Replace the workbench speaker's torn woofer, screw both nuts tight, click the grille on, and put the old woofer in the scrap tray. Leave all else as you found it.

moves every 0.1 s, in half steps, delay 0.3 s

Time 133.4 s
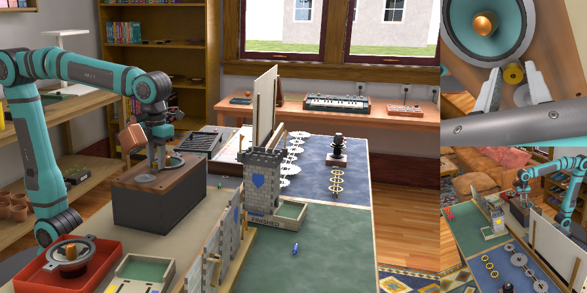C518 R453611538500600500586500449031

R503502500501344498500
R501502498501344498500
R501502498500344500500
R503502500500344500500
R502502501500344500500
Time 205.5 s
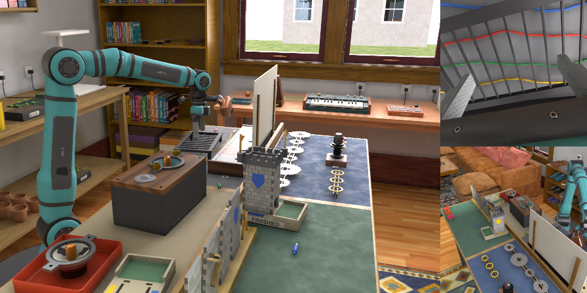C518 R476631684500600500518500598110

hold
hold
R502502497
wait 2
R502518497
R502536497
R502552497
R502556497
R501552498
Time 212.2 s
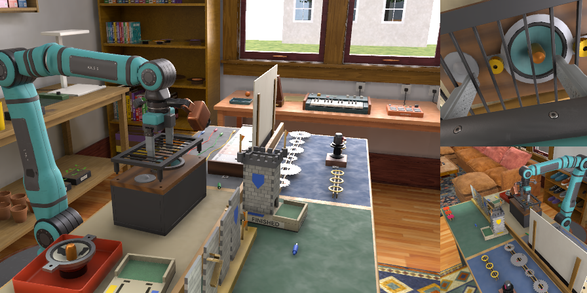C518 R455603544500600500537500593098

R503516502
R502518501
R502518501
R502518501
R503518500
R503516500
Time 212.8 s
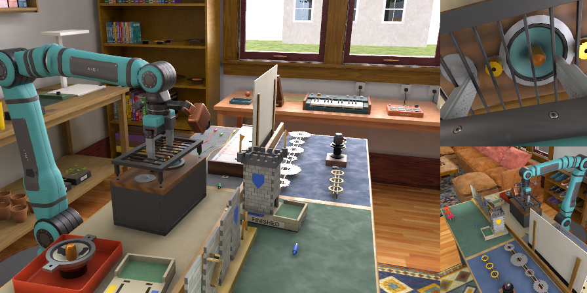C518 R455605544500600500537500593098

R503512500
hold
hold
hold
R502510501
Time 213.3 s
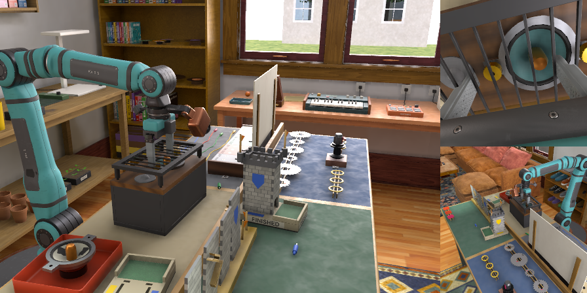C518 R455608544500600500537500593098

R502516501
R502520501
R502520501
R502522501
R502528501
hold
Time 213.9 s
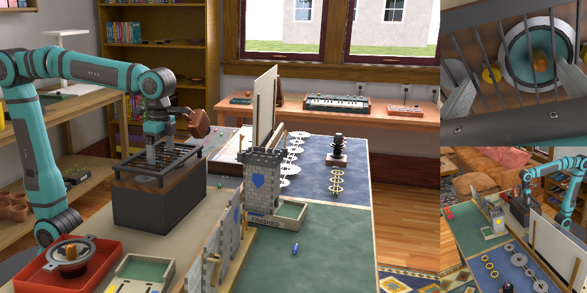C518 R456610544500600500537500593098

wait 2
R502520501500500500508
R502514501
R502504501
R502494501
R502492501
hold
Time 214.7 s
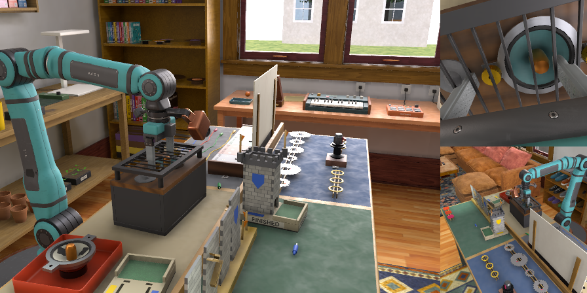C518 R456610544500600500537500593099

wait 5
R502498501500498500510
hold
R502482501
R504464501
R503438500
R500420500
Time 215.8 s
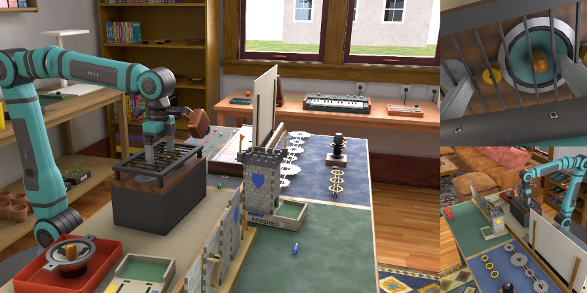C518 R455609544500600500537500593109

R491408506
R476404512
R452410524
R433422530
R432442531
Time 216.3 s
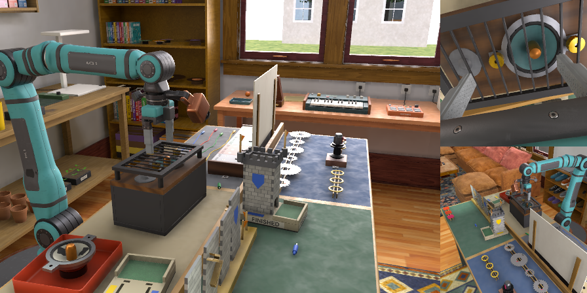C518 R455596545500600500536500593109

R442460527
R465480516
R484492508
hold
hold
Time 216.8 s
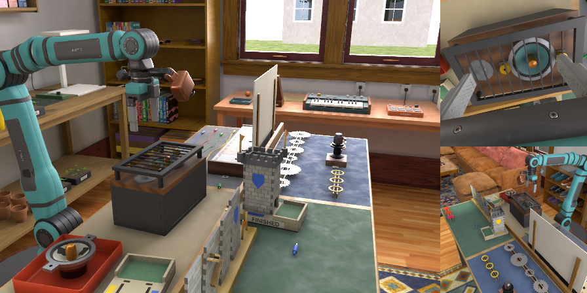C518 R443582550501600500536500593109

hold
hold
hold
hold
hold
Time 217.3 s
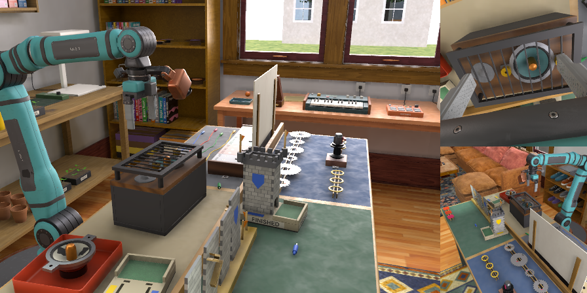C518 R442582550500600500536500593109

hold
hold
hold
hold
hold
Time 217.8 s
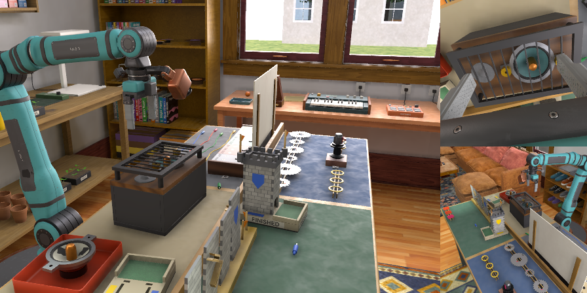C518 R442582550500600500536500593109

done
